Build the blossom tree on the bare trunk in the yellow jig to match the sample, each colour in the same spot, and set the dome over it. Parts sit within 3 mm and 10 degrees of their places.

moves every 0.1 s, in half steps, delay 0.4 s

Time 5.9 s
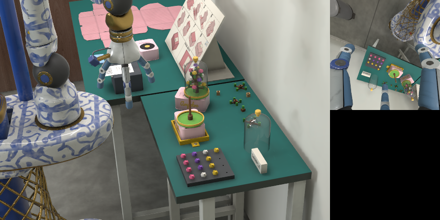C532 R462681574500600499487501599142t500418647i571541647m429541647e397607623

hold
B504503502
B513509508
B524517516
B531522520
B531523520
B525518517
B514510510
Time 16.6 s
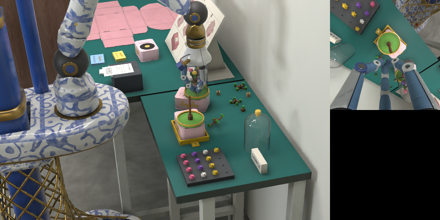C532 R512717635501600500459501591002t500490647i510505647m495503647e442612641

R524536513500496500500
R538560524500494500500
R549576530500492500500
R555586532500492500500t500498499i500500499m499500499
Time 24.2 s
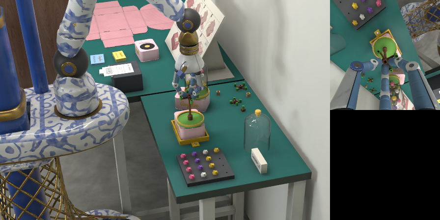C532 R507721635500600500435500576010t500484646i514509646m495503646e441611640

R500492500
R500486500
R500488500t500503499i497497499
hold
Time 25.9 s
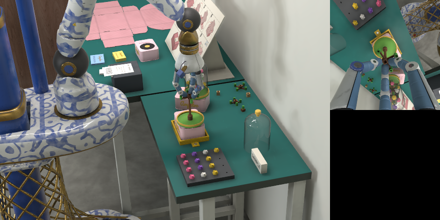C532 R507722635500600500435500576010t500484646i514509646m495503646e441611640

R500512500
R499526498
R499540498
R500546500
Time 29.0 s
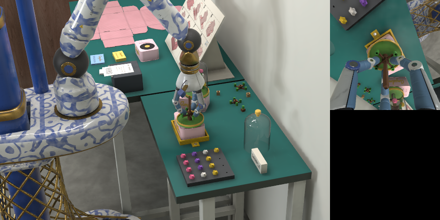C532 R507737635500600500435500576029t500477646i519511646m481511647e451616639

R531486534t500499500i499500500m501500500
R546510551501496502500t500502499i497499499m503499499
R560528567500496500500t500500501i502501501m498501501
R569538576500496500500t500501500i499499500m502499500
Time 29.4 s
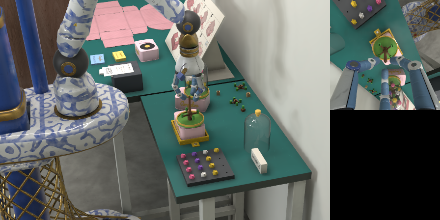C532 R508721636501600500435501576025t500479646i518510646m482510646e441612640

R570542580500496500500t500501500i498499500m502499499
R573542581501496497500t500500501i501501501m498501501
R574542582501496497500i502501501
R572542583501496497500e565560545
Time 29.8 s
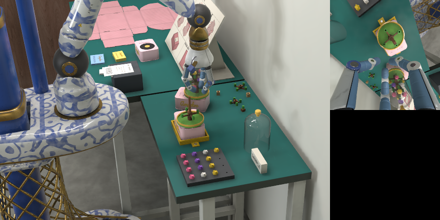C532 R516723645499600500433500574022t500480646i516509645m484509646e449615642

R572542583501496497500e562566548
R573542581501496497500e559572545
R573542581501496497500e558580543
R573542581501496497500e553588543
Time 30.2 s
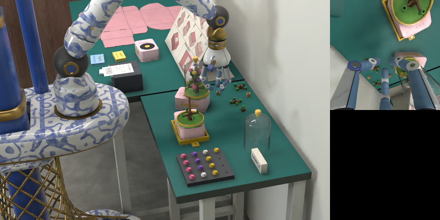C532 R532732662499600500431500572023t500480647i516510646m483510646e465625649

R566540575501496497500e547592540
R557536564504496498500e538588535
R539534541e526568523
R521528521501498497500e514540511
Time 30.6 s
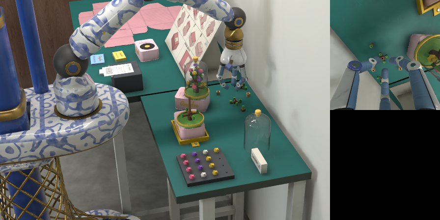C532 R547740678499600499429500570025t500480647i517510646m482510647e478641659

R508518507
R504508503
hold
hold
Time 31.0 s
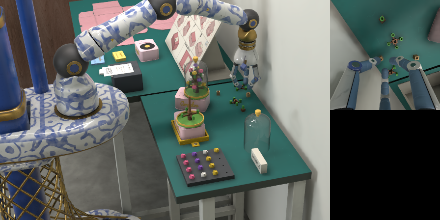C532 R559748691498600500427499569025t500480647i517510646m482510647e487659666

R500498500
hold
hold
R500500500
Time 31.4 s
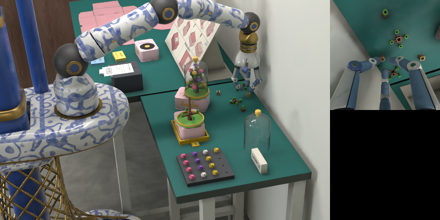C532 R560751692500600500427500568025t500480647i517510646m482510647e488662666

R499508498
R500520496500498500500
R499528494
R500532496
R500526500
R500516500
R500508500
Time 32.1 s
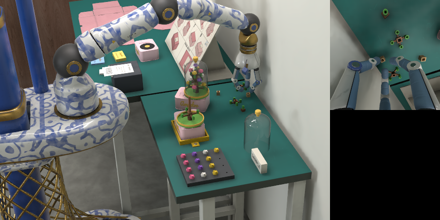C532 R560752692500600500427500568025t500480647i517510646m482510647e488662666

hold
hold
Rt500503500i498499500m503498500
Rt500505500i496498500m505497500
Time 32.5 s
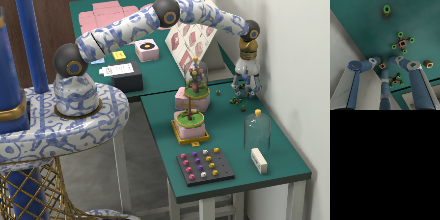C532 R560758692500600500426500568025t500480647i517510646m482510647e489665666

hold
Rt500506500i496498500m505497500
Rt500506499i496497500m505497499
Rt500507499i496497500m505497500
Rt500502499i496497500m501499500
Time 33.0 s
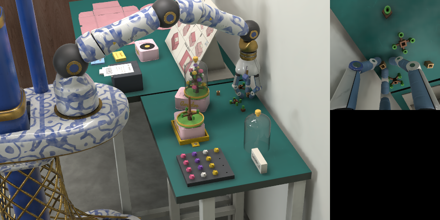C532 R561758691500600500426500568018t500482647i515509647m486508647e489665666

Ri495498500
Ri495498500
Ri495498500
Rm502499499
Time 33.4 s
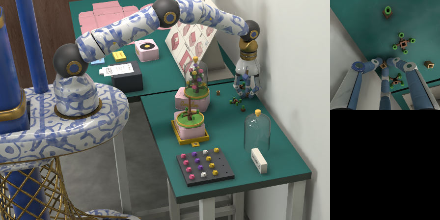C532 R561758691500600500426500568011t500485648i511506647m489507648e489665666

Rt500505498i496498497m506496497
Ri497498497
hold
Rm504497498
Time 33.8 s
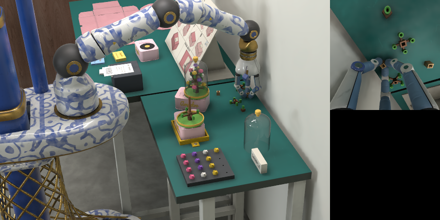C532 R560758692500600500426500568009t500484647i507504647m488507647e489665666

hold
hold
R494488496
R485472487
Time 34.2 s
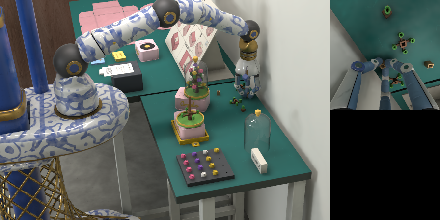C532 R560758692500600500426500568007t500484647i506504646m490507647e489665666

R469458468500502500500i498499499m503495498
R454454449500504500500
R443452434500504500500
R436450429501504502500
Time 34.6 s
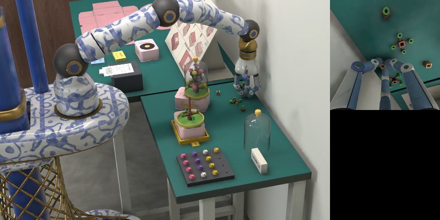C532 R559755691500600500426500568007t500485647i506504646m490507647e488661666

R432450426499504503500
R434450425499506503500
R434452425499506503500
R432452426499506503500
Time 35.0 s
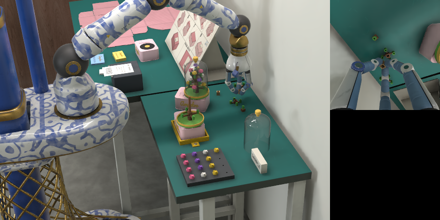C532 R549747680501600501428500569007t500485647i506504646m490506647e482647661

R432452426
R434450425499504503500
R434450425499506503500
R434450425
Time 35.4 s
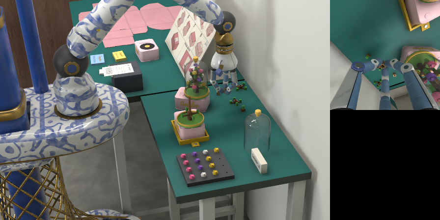C532 R535737665501600501431500572007t500485647i506504646m490506647e471630652

R432452426499504503500
R436454429501504502500t500505498i499499500
R444460438501504502500
R454470449498504501500
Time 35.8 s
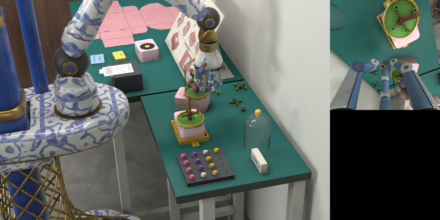C532 R521727650501600501433500574007t500485647i506504646m490506647e456619644

R470488463
R481502478499502503500
R493506490
R497502495
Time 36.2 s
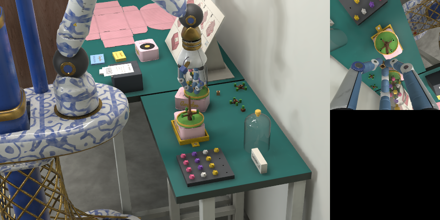C532 R508718636501600501435500576007t500485647i507504646m490507647e441611639

R499500498
hold
hold
R500502500
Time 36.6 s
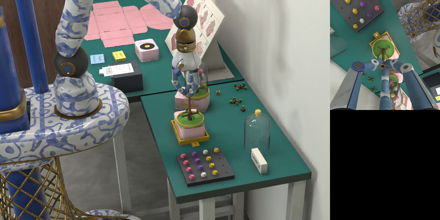C532 R504718632500600501436500577007t500485647i506504647m490507647e437610638

R500506500
R500510500500502500500
R500512500
R498512501
R498512501500502500500
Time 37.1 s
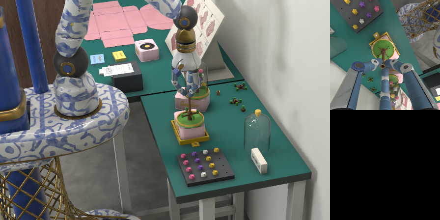C532 R504719632500600500436499577007t500485647i506504647m490507647e438610638

R500510500
R502494499500500500500
R500490500
hold
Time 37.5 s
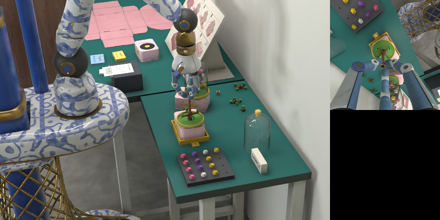C532 R504721632500600500437500578007t500485647i506504647m490507647e439611638

hold
hold
hold
R499492498
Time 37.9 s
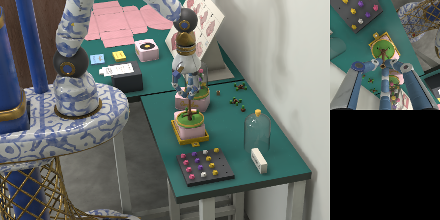C532 R504721632500600500437500578007t500485647i506504647m490507647e439610638

R499486498
R500488500
hold
hold
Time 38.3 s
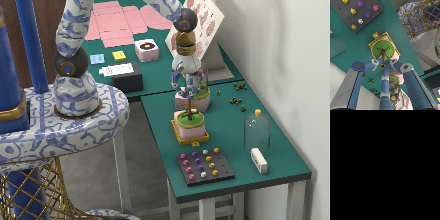C532 R504721632500600500437500578007t500485647i506504647m490507647e439610638

R500498500
hold
R500504500500498500500
R500510500500496500500
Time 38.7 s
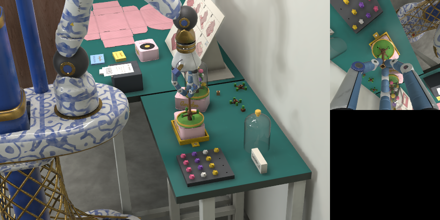C532 R504719632500600500437500578007t500485647i506504647m490507647e438610638

R500512500
R499512498500498500500
R499512498500498500500
R500500500500500500500
hold
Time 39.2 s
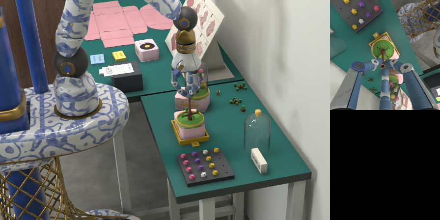C532 R504720632500600500436499577007t500485647i506504647m490507647e438610638

hold
hold
hold
hold
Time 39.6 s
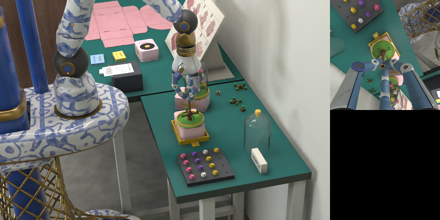C532 R504721632500600500435499576007t500485647i506504647m489507647e439611638

R499498498
R499490498
R500484500
R500488500
hold
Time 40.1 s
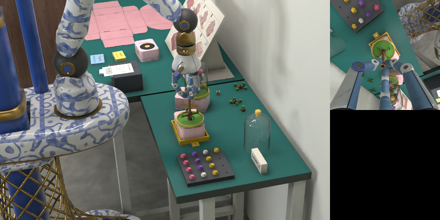C532 R504721632500600500436500576007t500485647i506504647m489507647e439611638

Ri499500499m504495497
R500498500
R500500500
R500504500
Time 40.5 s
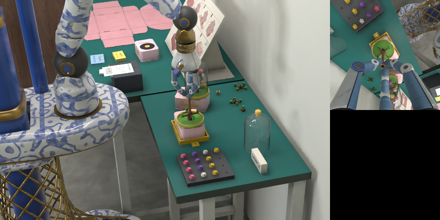C532 R504719632500600500436500576007t500485647i506504647m490507647e437610638

R500510500
R500510500500502500500
R500512500
R500512500500502500500
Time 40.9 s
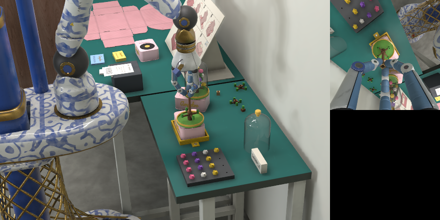C532 R504719632500600500436500576007t500485647i507504646m490507647e437610638

R500508500
R500496500
hold
hold
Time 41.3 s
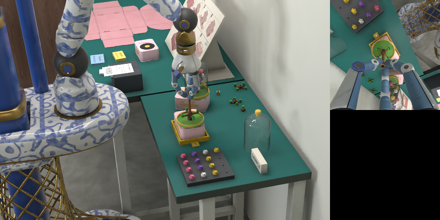C532 R504721632500600500436500577007t500485647i507504646m490507647e439610638

hold
hold
hold
R499510498
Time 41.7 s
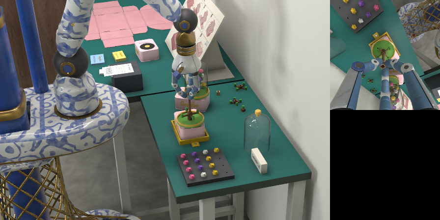C532 R504721632500600500437500577007t500485647i507504646m490507647e439611638

R499524498
R500536500
R500542500
R500544500
R499540498
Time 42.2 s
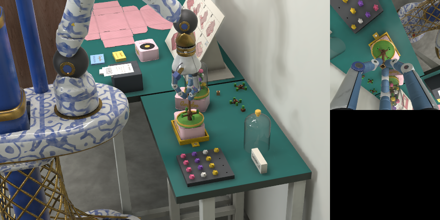C532 R504722632500600500437499577007t500485647i507504646m490507647e439611638

R499530498
R499520498t500504498m503496498
R498510501t500501500i499500500m501499500
Rt500499500i501500500m499500500
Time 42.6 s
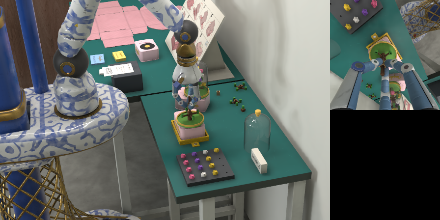C532 R504731632499600500436499577007t500485647i506504646m490507647e445613638

Rt500498500i502501500m499500500
R499500498t500498500m498501500
Rt500497500i503502500m498501499
Rt500495500i507504500m495503499
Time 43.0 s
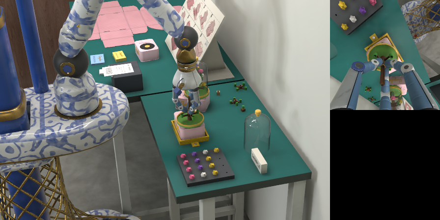C532 R504735632500600501436499577008t500485647i506504646m489507647e448614637

Rt500497499i509505500m495502499
hold
Ri505502501
hold
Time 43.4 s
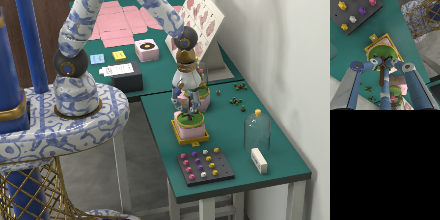C532 R504735632500600500437499577013t500482647i509506646m487508647e448614637

hold
hold
hold
R497498499
hold
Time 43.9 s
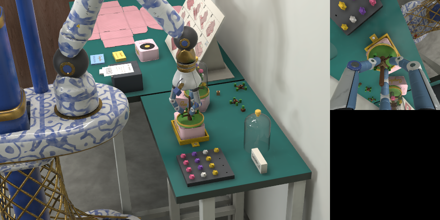C532 R504735632500600500437499577025t500480646i517510647m482510646e448614637

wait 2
R500482500
R500460500t500501501i499500500m501499501
R500438500t500502499i495497498m503498499
R504430498t500501500i499500500m501500500
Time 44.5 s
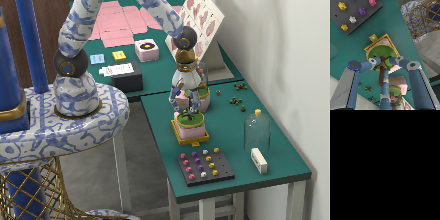C532 R504735632500600500437499577025t500480646i517510647m482510646e447614637

R508442489500506500500
R517466479500512500500
R528498465501518502500
R537524452501526502500
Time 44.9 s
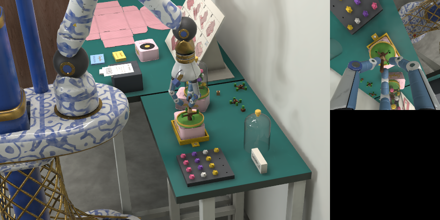C532 R504725632500600500437500577021t500481646i515509646m483509646e442612638

R546548439500532500500i501500500
R550562432497536499500
R551570430497538499500
R552570432499538498500
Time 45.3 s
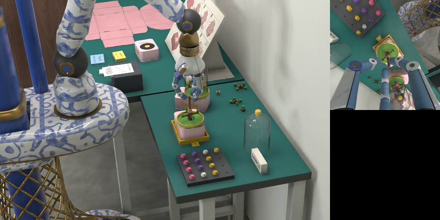C532 R508720627500600501445499583022t500481646i516510647m483510646e440611637

R545566437499534498500
R539560446499530498500
R526548466499520498500
R513534481499510498500
